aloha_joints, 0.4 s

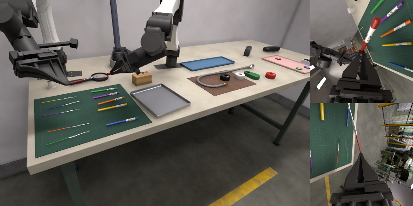R joints -6 1 116 18 63 60, 472 -230 150, 68 39 -62, 48 40 78, 2. L joints 32 40 67 44 31 7, 390 -82 132, -24 -86 -45, 54 27 -80, 7. Camera 1004 -159 396, -78 31 -54, 33 94 5
[0.559, 0.702, 1.163, 0.760, 0.546, 0.122, 0.09, -0.101, 0.010, 2.024, 0.306, 1.098, 1.048, 0.02]

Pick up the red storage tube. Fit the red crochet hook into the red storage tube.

[0.559, 0.702, 1.163, 0.760, 0.546, 0.122, 0.06, -0.071, -0.029, 2.087, 0.271, 1.119, 1.068, 0.00]
